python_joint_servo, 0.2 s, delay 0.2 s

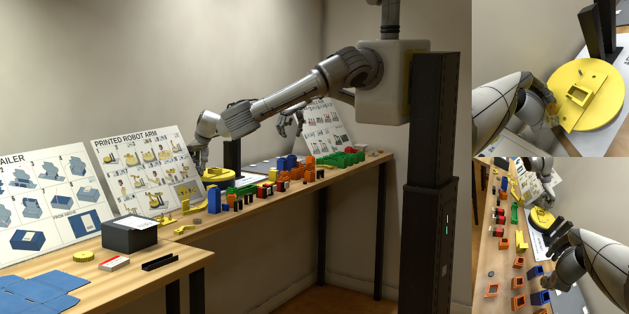R joints 30 51 -37 133 51 -74 20, 527 -156 192, 0 0 -100, 67 75 0, 43, tips 14 21 134, 26 80 135, 7 80 135, -11 43 71. L joints 45 52 -61 97 43 -49 37, 700 243 84, 0 2 -100, -92 40 1, 26, tips 15 -30 134, 26 -72 135, 7 -72 135, -11 -43 68. Torso joints 803. Base. Camera -759 2057 604, 57 -80 -20, -82 -58 0
right.servo_j([0.519, 0.884, -0.651, 2.329, 0.886, -1.298, 0.357])
right.gripper.move(0.043)
right.move_thumb(0.014, 0.021, 0.134)
right.move_index(0.026, 0.080, 0.135)
right.move_middle(0.007, 0.080, 0.135)
right.move_ring(-0.011, 0.043, 0.071)
left.servo_j([0.779, 0.909, -1.066, 1.686, 0.749, -0.851, 0.645])
left.gripper.move(0.026)
left.move_thumb(0.015, -0.030, 0.134)
left.move_index(0.026, -0.072, 0.135)
left.move_middle(0.007, -0.072, 0.135)
left.move_ring(-0.011, -0.043, 0.068)
torso.move(0.803)
base.move(0.000, 0.000, 0.000)

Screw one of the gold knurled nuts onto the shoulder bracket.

right.servo_j([0.518, 0.885, -0.651, 2.331, 0.885, -1.300, 0.358])
right.move_middle(0.007, 0.081, 0.135)
left.servo_j([0.802, 0.935, -1.085, 1.676, 0.857, -0.780, 0.518])
left.gripper.move(0.004)
left.move_thumb(0.016, -0.045, 0.130)
left.move_index(0.025, -0.065, 0.133)
left.move_middle(0.007, -0.065, 0.133)
